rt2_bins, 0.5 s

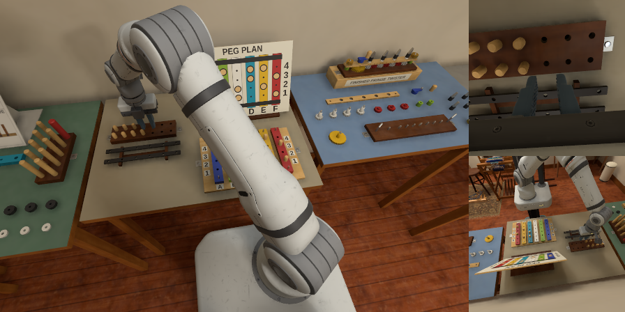R 577 353 62, 0 0 -100, -1 -100 0, 24. Base. Camera -7 139 675, 55 -9 -83, -16 -99 0

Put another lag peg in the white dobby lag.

0 133 149 101 128 128 128 200 128 128 128
